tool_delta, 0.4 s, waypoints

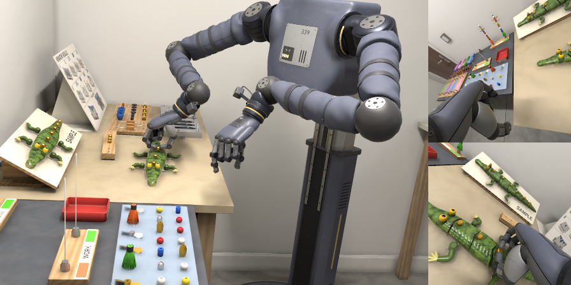R -136 493 1473, -5 100 0, -100 -5 -7, 2, tips 17 34 106, 18 57 108, 6 45 63, -10 43 56, -22 42 51. L 70 424 1189, 0 100 0, 81 0 59, 34, tips 15 -13 124, 15 -80 125, 6 -43 74, -10 -41 66, -21 -39 60. Base. Camera 527, 3 29 96, 100 -9 0

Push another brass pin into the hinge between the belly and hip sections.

R499499506500500500498t503521487i505479485m500500501r500499500l501500500 L500500500t500500500i500500500m500499499r500500499l500500500
